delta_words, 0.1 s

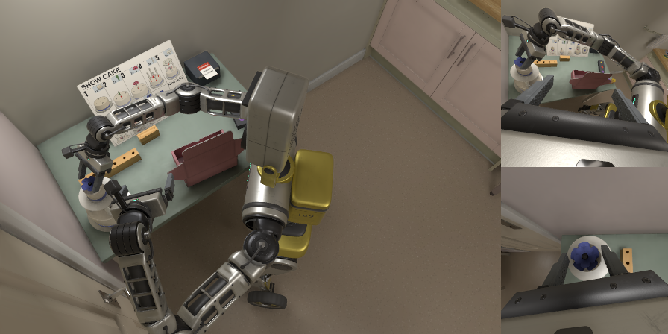R -495 1111 509, -38 82 -43, -75 0 66, 61. L -240 864 389, -5 57 82, 96 -19 19, 110. Base. Camera 1360, 1 89 45, 100 -2 0

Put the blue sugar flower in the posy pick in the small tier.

R right 4 up 23 away 5 tipaway 0 L right 0 B500500500
